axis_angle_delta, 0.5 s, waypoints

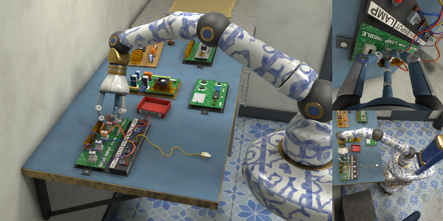R 655 -33 42, 0 54 -84, -1 84 54, 13, tips 0 -13 147, 14 7 147, -13 8 147. Base. Camera 234 990 830, 19 -80 -56, -97 -23 1

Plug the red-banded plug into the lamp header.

position: 0.0 -0.1 -0.5; rotation: -0.92 0.38 0.13 1.3; gripper: 0.0; thumb: 0.0 0.4 0.0; index: -1.5 -0.3 -0.7; middle: 1.6 -0.3 -0.7
base: 0.0 0.0 0.0
